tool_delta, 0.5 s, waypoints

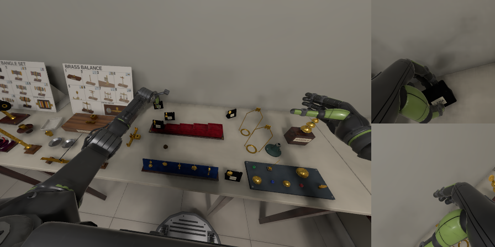R 367 242 310, -62 20 76, 77 0 64, 96, tips 15 -12 123, 21 106 124, 4 106 125, -13 107 122, -28 104 102. L -184 520 664, 10 97 21, 21 19 -96, 29, tips 15 -24 125, 23 -69 126, 6 -68 125, -10 -40 66, -22 -39 60. Base. Camera 552, 0 73 68, 100 0 0

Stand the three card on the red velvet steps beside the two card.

R500500500501500499500t500500500 L501499500500501499483t500491499i500510499m500508500r500500500l500500500 B500500500
